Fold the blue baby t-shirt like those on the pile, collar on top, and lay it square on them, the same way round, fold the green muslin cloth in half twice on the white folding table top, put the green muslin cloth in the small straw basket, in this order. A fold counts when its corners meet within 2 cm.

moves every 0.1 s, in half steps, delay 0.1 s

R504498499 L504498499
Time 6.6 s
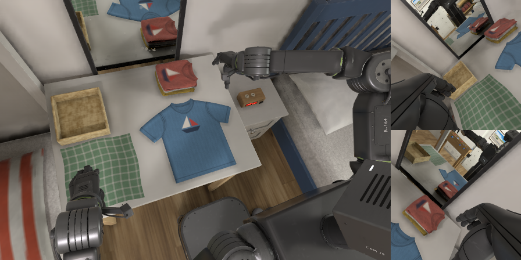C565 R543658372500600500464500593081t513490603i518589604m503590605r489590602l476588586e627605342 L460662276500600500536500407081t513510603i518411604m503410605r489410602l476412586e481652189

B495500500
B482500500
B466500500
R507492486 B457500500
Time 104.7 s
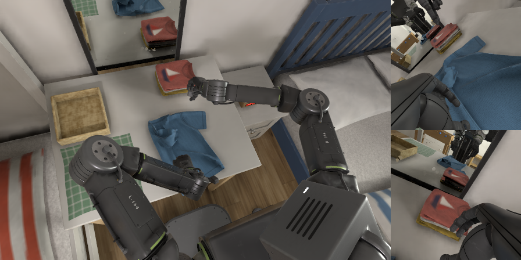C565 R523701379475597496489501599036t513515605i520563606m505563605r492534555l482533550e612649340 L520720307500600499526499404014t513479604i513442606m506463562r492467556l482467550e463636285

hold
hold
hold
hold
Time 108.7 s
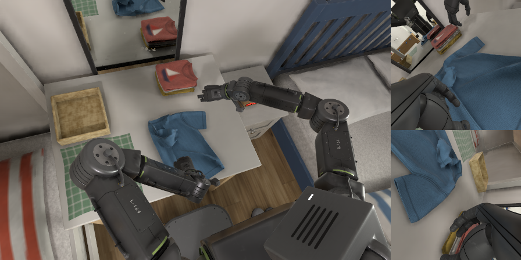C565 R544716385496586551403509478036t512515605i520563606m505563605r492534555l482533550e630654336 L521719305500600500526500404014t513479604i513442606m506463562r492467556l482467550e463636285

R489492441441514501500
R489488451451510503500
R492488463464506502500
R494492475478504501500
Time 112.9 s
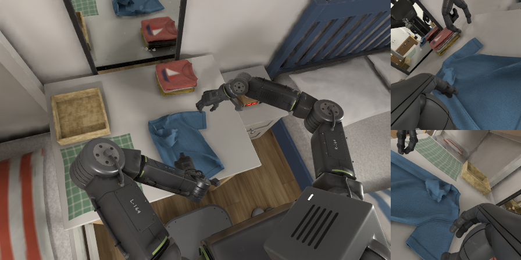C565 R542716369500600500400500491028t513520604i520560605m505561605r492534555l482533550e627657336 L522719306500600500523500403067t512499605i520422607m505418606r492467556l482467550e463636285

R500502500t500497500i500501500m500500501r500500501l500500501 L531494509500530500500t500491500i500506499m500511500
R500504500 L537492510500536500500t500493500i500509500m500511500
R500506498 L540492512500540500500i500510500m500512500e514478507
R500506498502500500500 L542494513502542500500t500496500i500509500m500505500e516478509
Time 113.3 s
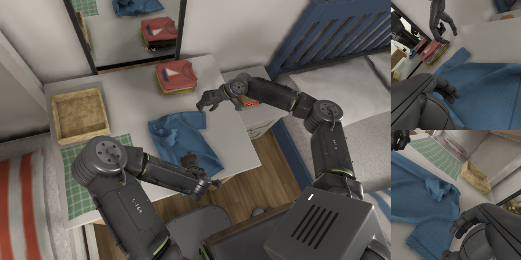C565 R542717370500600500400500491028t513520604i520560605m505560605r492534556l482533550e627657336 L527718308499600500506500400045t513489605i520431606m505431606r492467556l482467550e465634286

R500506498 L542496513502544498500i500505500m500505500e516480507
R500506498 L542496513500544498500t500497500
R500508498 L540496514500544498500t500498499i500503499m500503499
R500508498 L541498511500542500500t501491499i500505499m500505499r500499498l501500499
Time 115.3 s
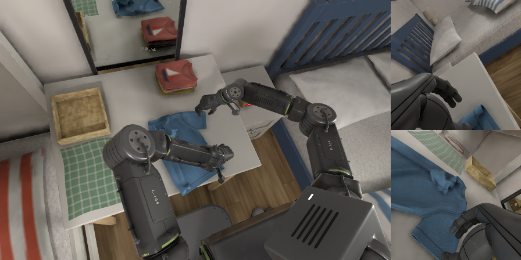C565 R542726370500600500400500491029t513518604i520560605m505561606r492534556l482533551e625662336 L558724317500600500417500444033t513484605i520438605m505438605r492466556l483467550e479636295

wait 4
L499500496
hold
hold
hold
R500502498 L499502496500502502500t500497499i500502500m500502500
R500506498500502502500 L500506498t500496499i500501500m500501500e498512500
R500512498 L502514498t501490498i500503499m500503499r500500499l500500499e498522500
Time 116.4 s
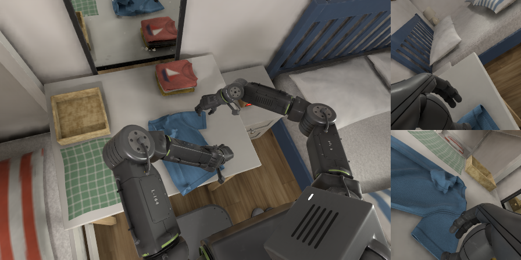C565 R542726370500600500400500491029t513518604i520560605m505561606r492534556l482533551e625662336 L558725316500600500417500444031t513482604i520438605m505439605r492466556l483467550e479636295

R500516500499500504500 L503520497498502502500t500501500i501500500m500500501r500501500l500499500e496526501
R500522500499500506500 L503526497t500496500i500502500m500503500r500500499l500500499e505530503
R500524502500500508500e495516497 L506528499499502504500t499503501i500500501m500501501r500500501l500500501e507530503
R502526502e496528493 L506528499t500497500m500502499r499500500e507532503
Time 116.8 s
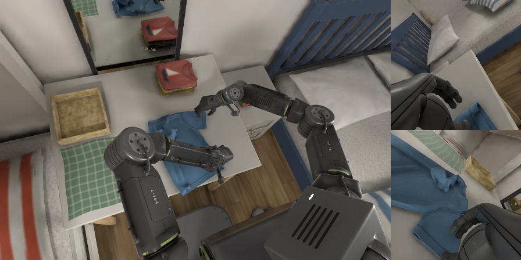C565 R542729371497600500400497491029t513518604i520560605m505561606r492534556l482533551e624663335 L559728316498600499417498445025t513478604i520440605m505441605r492466555l482467549e479640295

R502522500499500506500e496526493 L506524499498502502500t500502500i500501500m501500500r500500501e507530503
R500516500 L503520497498502502500t500502500m501500500e502528500
R500512498 L502514498i500501500m500499500e502522500
R500506498500500502500 L500508498e502514500
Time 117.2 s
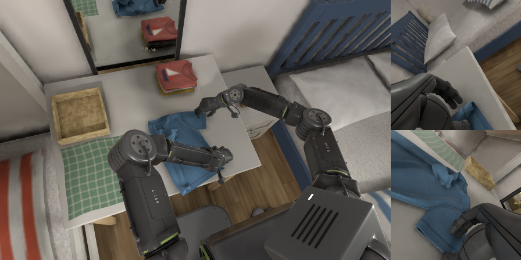C565 R542733371494600499401494491029t513518604i520560605m505561606r492534556l482533551e624667334 L560733317496600498416496446026t513479604i520441605m506441605r492466556l482467550e480645295

Le500504500
hold
hold
hold
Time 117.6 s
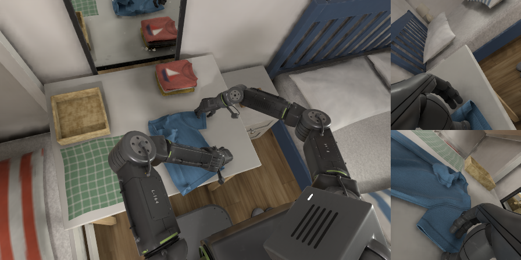C565 R542734371493600499401493491029t513518604i520560605m505561606r492534556l482533551e624668334 L560733317496600498416496446027t513480604i520441605m505441605r492466556l482467550e480647295

hold
L499500496
R500500498 L499502496
R500502498
R498504498 L500504498
R497504497 L500504498
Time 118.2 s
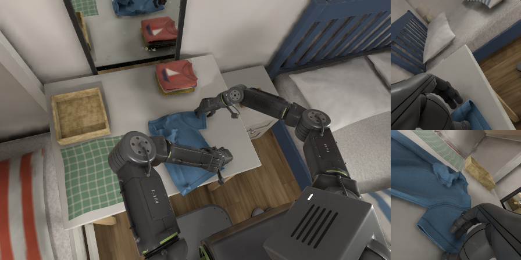C565 R542734371493600499401493491029t513518604i520560605m505561606r492534556l482533551e624668334 L560734317496600498416496446027t513480604i520441605m505441605r492466556l482467550e480647295

L500504498
R499502496 L500504498
R500504498 L500504498
L500504498
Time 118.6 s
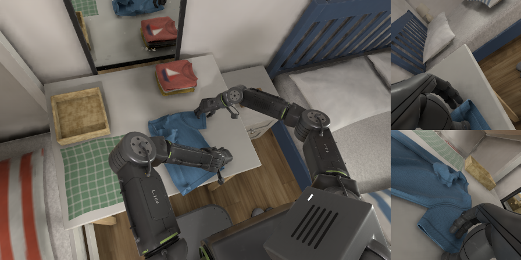C565 R542735371493600500401493491030t513518604i520560605m505561606r492534556l482533551e624669334 L560734317496600498416496446027t513480604i520441605m505441605r492466556l482467550e480648295

R500502498t500500501 L499504496
hold
hold
hold
hold
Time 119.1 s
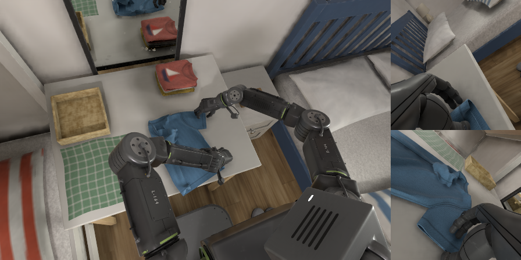C565 R542735371494600500401494491029t513518605i520560605m505561606r492534556l482533551e624669334 L560735317497600498416496446027t513480604i520441605m505441605r492466556l482467550e480648295

Rt500504500i500498500m500497500 Lt500498500i501502500m500502500
R497502497t500506500i500495500m500494500 L497504497t500496500i500504500m500504500
R495502497 L495502497
R493502495t500507499i500495500m500494499 L493502495t500496500i500505500m500504500
R491502496t500507499i500495500m500494499 Lt500496500i500505500m500504500
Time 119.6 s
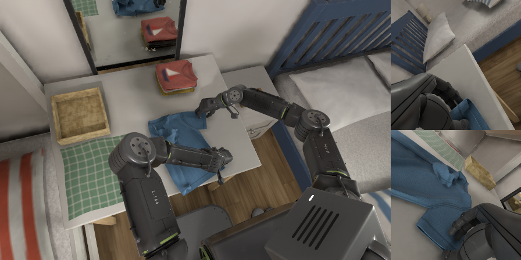C565 R542734371494600499401494492022t513521605i520556605m505555606r492534556l482533551e624669334 L560735316497600498416496446021t512477604i520443605m505444605r492466556l482467550e480648295

R491502496i500495500m500494500 L492502494i500505500m500504500
R491500498t500505500i500495500 L492502494t500497500i500506500m500504500
R493500497t500504500i500495500m500495500 L492504494t500496500i500506499m500504500
R493500497t500504500i500495500m500495500 Li500506499m500504500
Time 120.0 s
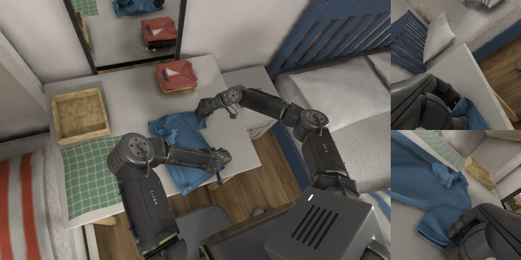C565 R541735371493600499401493491010t513527605i520550605m505549605r492534556l482533551e623669334 L559735316497600498416496446012t513473604i520448606m505449605r492466556l482467550e479648294

R493502497t500505500i500495500m500495500 L492502494t500497500i500506500m500504500
R493502497t500505500i500494500m500495500 Lt500497500m500505500
Rt500505500i500494500m500495500 Lt500497500i500505500m500505500
Rt500506500i500494499m500495500 L497504497t500497500i500506499m500505500
